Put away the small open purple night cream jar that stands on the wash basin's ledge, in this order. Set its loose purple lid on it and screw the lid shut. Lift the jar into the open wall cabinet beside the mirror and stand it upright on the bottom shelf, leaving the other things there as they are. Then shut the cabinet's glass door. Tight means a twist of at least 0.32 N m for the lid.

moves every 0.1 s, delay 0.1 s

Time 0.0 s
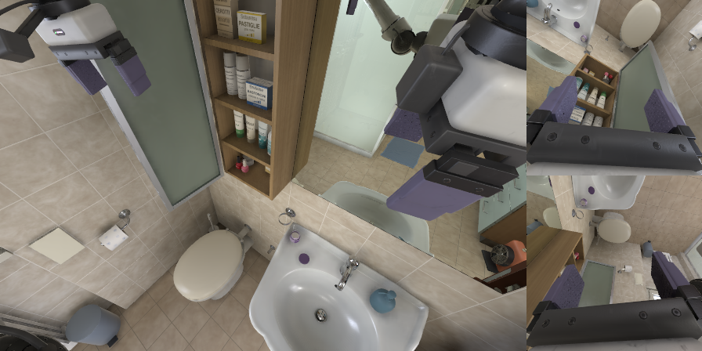C546 R538533292492599514469511406094e583507218 L437536344514599508405511528094e374513287 E539546

hold
E489502
E464508
E432515
E407520
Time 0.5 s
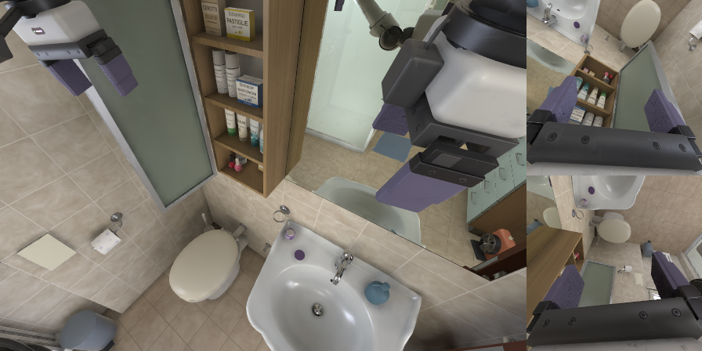C547 R534533295491599514476511404094e584506224 L429536340513599509403511521094e370513278 E535547

E402521
E419517
hold
hold
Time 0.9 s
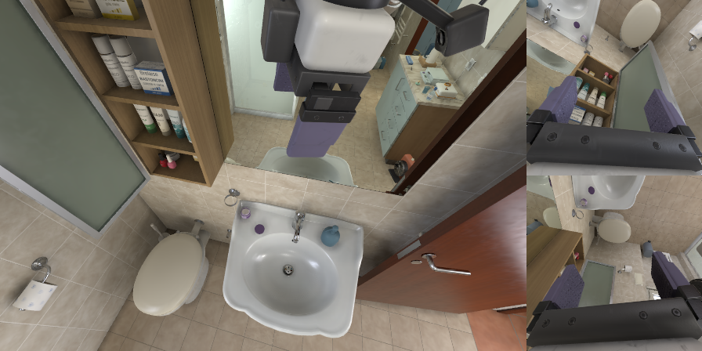C551 R511532303487599510510511401094e582505254 L397534310509599513402511487094e362512232 E515551

hold
hold
hold
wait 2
R501502500506494498478 L501508501502503498482
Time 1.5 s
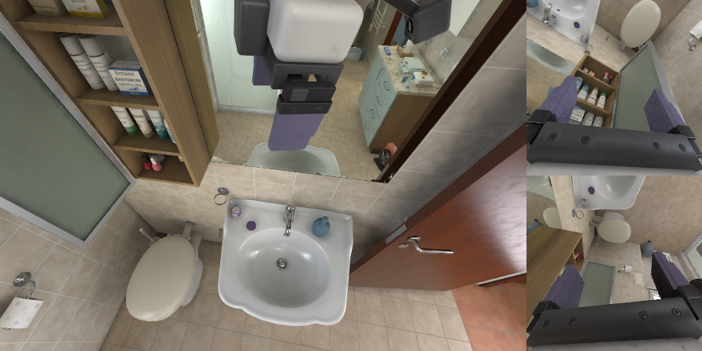C552 R505532304487599509518511402094e580505260 L391534302508599513403511479094e363512221 E510552

R501505501513487496500 L503517503504505495500
R501507501520479495500 L504527504505507493500
R501508502525473495500 L505533504506508492500
R502508503528468496500 L506539505506509492500
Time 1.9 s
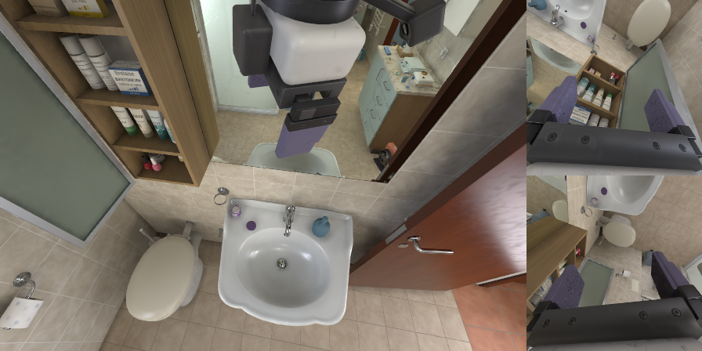C552 R505533305488597523535526410093e583505259 L392540303515597517403517485094e358519221 E510552

R501508504530466497500e531511494 L507541505505508493500
R500507504531465499500e535517494 L508542505504505494500
R499506503531465501500e538524496 L508543505502503495500
R499505504532466503500e539532498 L508542505500501496500
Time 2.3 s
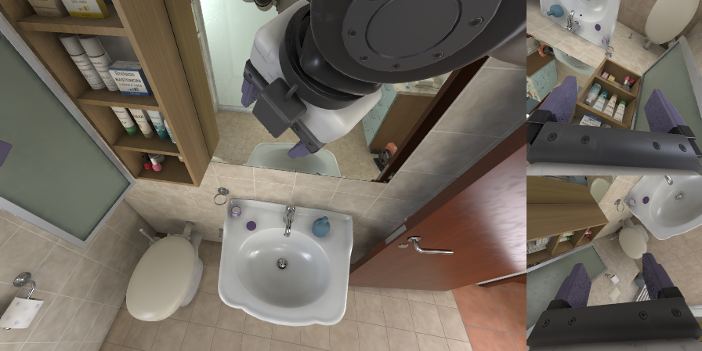C552 R505536306476583550568551447072e595510257 L394555304526594522404527497094e350536223 E510552

R499504504533467504500 L508542505498498497500
R500505502534468505500 L509542504497495499500
R499505501535470506500 L510541504495493500500
R499507500537472505500 L511539504494491500500
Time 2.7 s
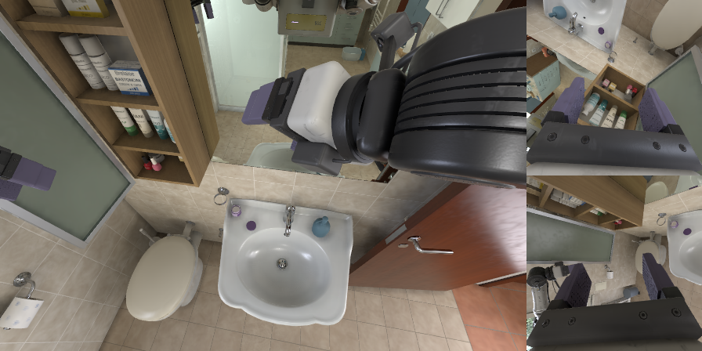C552 R505538307444554564576564512072e611525256 L398573307531593522406533496076e348543224 E510552

R500510498538474503500 L512537504494490500500
R502514496539474500500 L512534503494489501500
R503517495540475499500 L512530503494489501500
R505521495541475499500 L512526503494489500500e499535519
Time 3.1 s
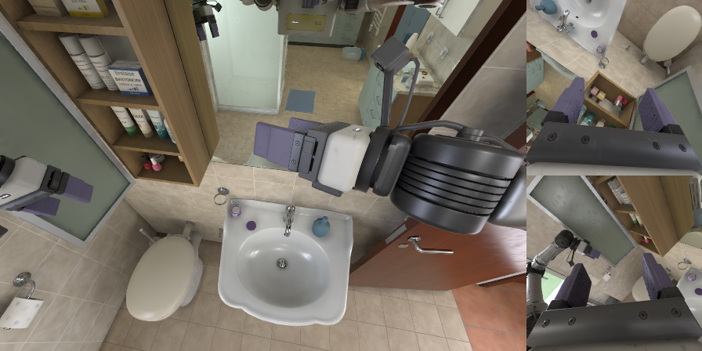C552 R505542307418517554555544571072e621544256 L403589308528594518407531481076e348549231 E510552

R505524493541475500500 L512524502494490500500
R507527492541475501500e502527503 L513523502494489499500e503562520
R507530491541475502500 L515523502494489499500e506557519
R508534490541476504500 L518523502494488498500e510548519
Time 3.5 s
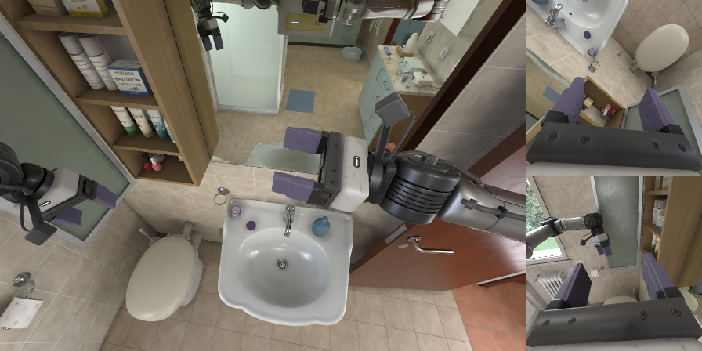C552 R507552304402492519520485597072e624556256 L408601309526596513412529462076e348568239 E510552

R508536489540476507500 L521524502493488497500e511541517
R510539488540476509500 L525526501492487495500
R510537489538478509500 L526525501492487493500
R507524493524486506500 L518516501494491495500
